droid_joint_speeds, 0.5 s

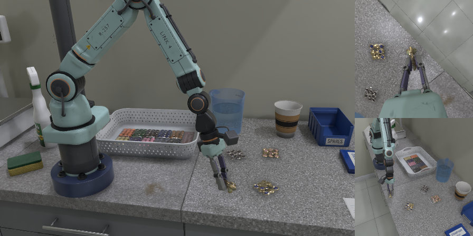R joints -10 40 -13 118 2 5 -149, 401 -44 69, 31 -18 -94, -51 -86 -1, 9. Camera 451 -690 521, -22 89 -40, 97 22 -4

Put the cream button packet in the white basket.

[0.00, -0.01, 0.00, 0.01, 0.00, 0.00, 0.00, 0.96]
